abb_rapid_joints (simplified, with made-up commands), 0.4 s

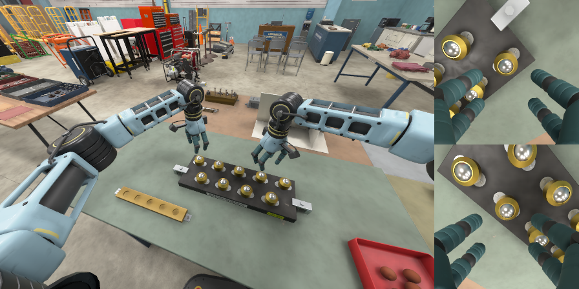R joints 105 32 -106 91 -77 82 113, 505 -124 1004, 0 0 -100, -54 84 0, 51, tips 19 -33 131, 19 34 131, -19 33 131, -19 -33 131. L joints 82 29 -74 75 -100 100 81, 559 153 1004, 0 0 -100, 80 60 0, 50, tips 19 33 131, 19 -33 131, -19 -34 131, -19 33 131. Torso joints 715. Base. Camera 137 11 1420, 72 10 -69, 14 -99 0
T_ROB_R: MoveAbsJ [105.4,32.1,-106.3,90.8,-77.0,82.1,113.1], v10, fine, tool0;
T_ROB_R: g_MoveTo 50.7;
T_ROB_R: Set_thumb [18.7,-33.2,130.8];
T_ROB_R: Set_index [18.6,33.6,131.0];
T_ROB_R: Set_middle [-18.6,33.3,131.1];
T_ROB_R: Set_ring [-18.6,-33.1,130.7];
T_ROB_L: MoveAbsJ [82.4,28.9,-74.0,75.3,-99.7,99.9,81.2], v10, fine, tool0;
T_ROB_L: g_MoveTo 50.5;
T_ROB_L: Set_thumb [18.8,33.2,131.2];
T_ROB_L: Set_index [18.6,-33.4,131.4];
T_ROB_L: Set_middle [-18.6,-33.7,130.6];
T_ROB_L: Set_ring [-18.6,33.5,131.4];
Set_torso [715.2];
Set_base [0.0,0.0,0.0];

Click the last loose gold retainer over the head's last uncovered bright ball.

Stop;
